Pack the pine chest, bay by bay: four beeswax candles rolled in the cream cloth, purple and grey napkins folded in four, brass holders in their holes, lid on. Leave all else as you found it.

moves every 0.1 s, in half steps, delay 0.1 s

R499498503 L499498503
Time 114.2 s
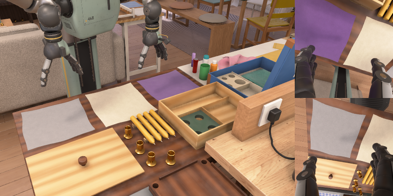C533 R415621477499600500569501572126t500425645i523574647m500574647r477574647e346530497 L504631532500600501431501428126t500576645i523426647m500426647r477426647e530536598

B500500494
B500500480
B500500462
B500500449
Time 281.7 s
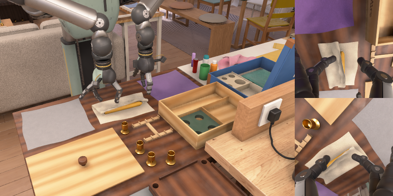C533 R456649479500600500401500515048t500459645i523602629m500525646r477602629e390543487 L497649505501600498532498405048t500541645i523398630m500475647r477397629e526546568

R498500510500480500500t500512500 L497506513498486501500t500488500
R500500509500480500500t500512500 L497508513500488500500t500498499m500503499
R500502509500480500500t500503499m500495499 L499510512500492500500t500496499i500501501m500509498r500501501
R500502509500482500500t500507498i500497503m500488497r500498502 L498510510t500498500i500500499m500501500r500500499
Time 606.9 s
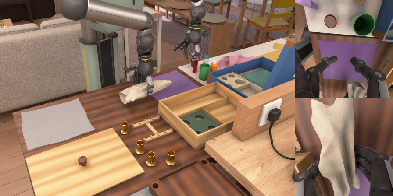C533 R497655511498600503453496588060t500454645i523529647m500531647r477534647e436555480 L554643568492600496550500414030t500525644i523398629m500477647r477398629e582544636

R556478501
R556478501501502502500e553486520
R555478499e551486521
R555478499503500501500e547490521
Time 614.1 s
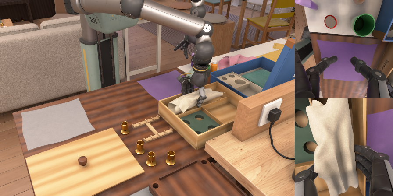C533 R548657493493599513457485589060t500454645i523529647m500531647r477533647e485561510 L555643568492600496550500414030t500525644i523398629m500477647r477398629e582544636

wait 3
Rt500487499i500499500m500499500r500499500
Rt500483498i500499500m500499500r500499500
Rt500479496i500499500m500499500r500500501
R496500502t500487498i500501500m500501500r500501500
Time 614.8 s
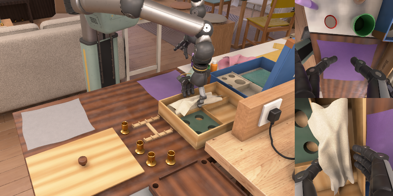C533 R548656493494599513457486589068t500444644i523528647m500530647r477532647e484561509 L555643568492600496550500414030t500525644i523398629m500477647r477398629e582544636

Rt500500501
Rt500506502
R496498500t500508502
hold
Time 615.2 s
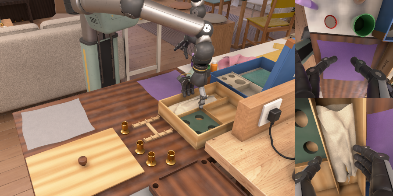C533 R548657493494599513457486589075t500439644i523529647m500531647r477533647e485562510 L555643568492600496550500414030t500525644i523398629m500477647r477398629e582544636

hold
hold
R496496502t500500501
R499494503
R505490506
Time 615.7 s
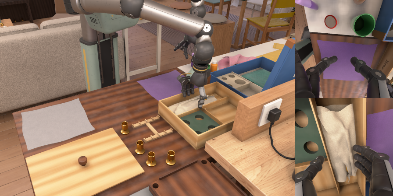C533 R548656493494599513457486589070t500443645i523529647m500531647r477533647e485561510 L555643568492600496550500414030t500525644i523398629m500477647r477398629e582544636

R512484510
R521480514
R527480518502500499500
R525484519508500494500
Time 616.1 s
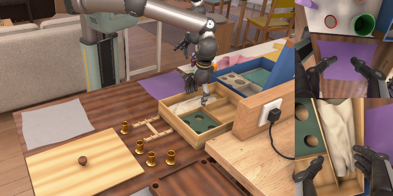C533 R553653495494599513457485589070t500443646i523529647m500531647r477533647e488561514 L554643568492600496550500414030t500525644i523398629m500477647r477398629e582544636

R519492515513500486500
R517496512516502483500
R521498514516502483500
R522498518516502483500
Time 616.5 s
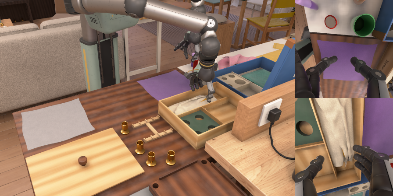C533 R558652498502598521456481588070t500443646i523529647m500531647r477533647e488563514 L555643568492600496550500414030t500525644i523398629m500477647r477398629e582544636

R526498520516500483500
R528498520516500483500
R525498519516502483500
R522498518514502484500
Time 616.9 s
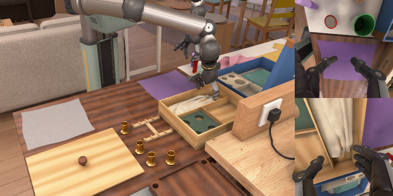C533 R566652503515593534454476586070t500443646i523529647m500531647r477533647e486566511 L555643568492600496550500414030t500525644i523398629m500477647r477398629e582544636

R521498519512500485500
R518498513512500487500
R512498510509500491500
R505498509506500495500
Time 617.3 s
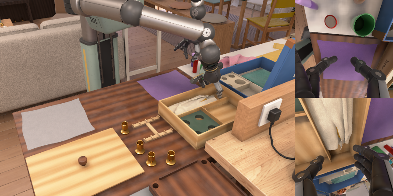C533 R571651506524588542452473583070t500443646i523529647m500531647r477533647e484569508 L554643568492600496550500414030t500525644i523398629m500477647r477398629e582544636

R500498504
hold
R496498502
hold
hold
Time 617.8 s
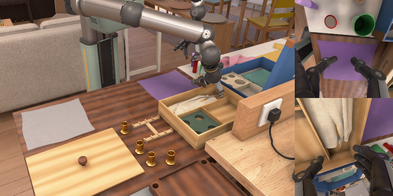C533 R572651506525586544452472583070t500443646i523529647m500531647r477533647e484570508 L555643568492600496550500414030t500525644i523398629m500477647r477398629e582544636

Rt500512500i500507500m500495500r500507500
Rt500514501i500508501m500496501r500508501
Rt500514501i500508501r500508501
Rt500514500i500508501m500496501r500508500
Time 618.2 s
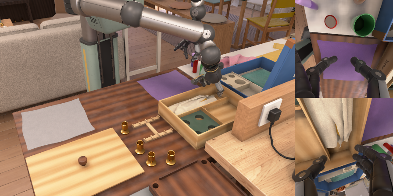C533 R572651507525586544452472583058t500452646i523535647m500528647r477539647e484570509 L555643568492600496550500414030t500525644i523398629m500477647r477398629e582544636

Rt500514499i500508500m500495500r500508500
Rt500513499i500508500m500494500r500508500
Rt500511500i500508500m500494500r500508500
Rt500509500i500508500m500494499r500508499
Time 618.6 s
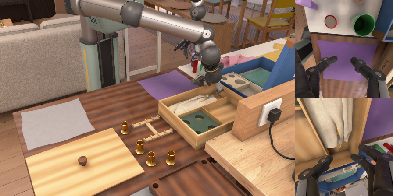C533 R572651506525586544452472583039t500466646i523543648m500523647r477548648e484570509 L555643568492600496550500414030t500525644i523398629m500477647r477398629e582544636

Rt500509500i500508500m500494499r500508499
Rt500509499i500508499m500496499r500508499
Rt500509499i500508499r500508499
Rt500507499i500508499r500508498
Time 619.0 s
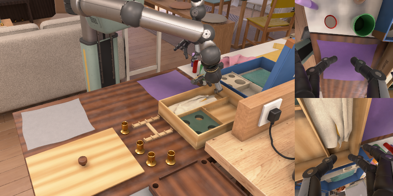C533 R572651506525586544452472583023t500476646i523553647m500517647r477557647e484570509 L555643568492600496550500414030t500525644i523398629m500477647r477398629e582544636

Ri500508499r500508498
Rt500503500i500508498r500508498
Ri500508498r500508498
Ri500508498r500508498
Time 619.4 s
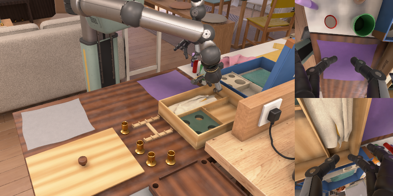C533 R572651506525586544452472583018t500481645i523562646m500517647r477566645e484570509 L555643568492600496550500414030t500525644i523398629m500477647r477398629e582544636

Ri500508498r500508497
Rt500502500i500508498m500498500r500508497
Ri500508497r500508497
Ri500508497r500507497
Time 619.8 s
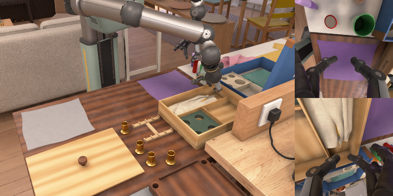C533 R572651506525586544452472583016t500482645i523571644m500516647r477575642e484570509 L555643568492600496550500414030t500525644i523398629m500477647r477398629e582544636

Ri500508497r500506498
Ri500508497r500505498
hold
Ri500505498r500503499
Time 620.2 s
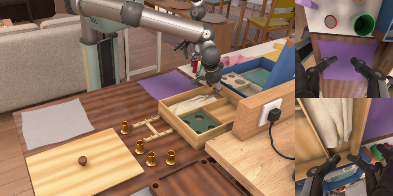C533 R572651506525586544452472583014t500484645i523580640m500515647r477582639e484570509 L555643568492600496550500414030t500525644i523398629m500477647r477398629e582544636

Ri500504498r500503499
Ri500504499
Ri500503499r500503499
Ri500503499
Ri500503499r500503499
hold
Ri500503499r500503499
Ri500503499
R497500504i500503498r500503499
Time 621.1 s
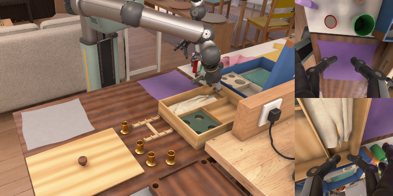C533 R572651506525586544452472583014t500484645i523589637m500515647r477589637e484570509 L555643568492600496550500414030t500525644i523398629m500477647r477398629e582544636

R500500504497498499500i500503498r500503499
R501502506497496499500i500503498r500503499
R504504507496496502500i500502499r500503498
R507508510495494503500r500504498
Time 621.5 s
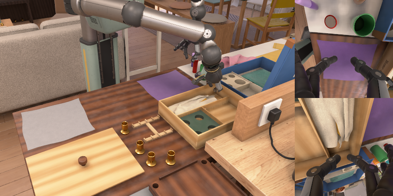C533 R573652507525587543450473582013t500484645i523592635m500515647r477593636e485570510 L555643568492600496550500414030t500525644i523398629m500477647r477398629e582544636

R510510511494492501500i500501500r500504498
R509512509494492501500i500501499r500503498
R506512508496494500500i500502499r500504497
R502514508i500502499r500504497
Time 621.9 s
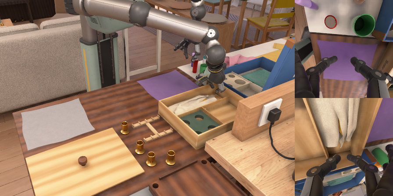C533 R576655509520589541446476581013t500484645i523594634m500515647r477597633e491573518 L555643568492600496550500414030t500525644i523398629m500477647r477398629e582544636

R498516505r500503498
R497518504i500502499r500503498
R497518504i500502499r500503498
R496516505i500502499
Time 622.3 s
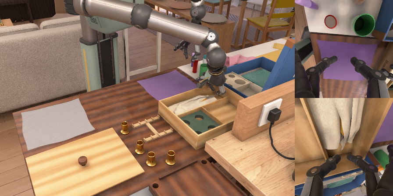C533 R577659510520589540445476580013t500484645i523597633m500515647r477602630e492576520 L555643568492600496550500414030t500525644i523398629m500477647r477398629e582544636

R496512505498500501500i500502498r500501499
R496508502i500503498r500501498
R496504502r500502497
R495502503i500501499r500503497
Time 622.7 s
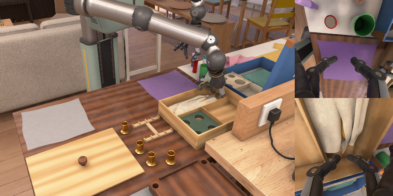C533 R577662510520590540446476580013t500484645i523600631m500515647r477602630e493578522 L555643568492600496550500414030t500525644i523398629m500477647r477398629e582544636

Ri500502498r500503497
hold
Ri500501499
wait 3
R492496502
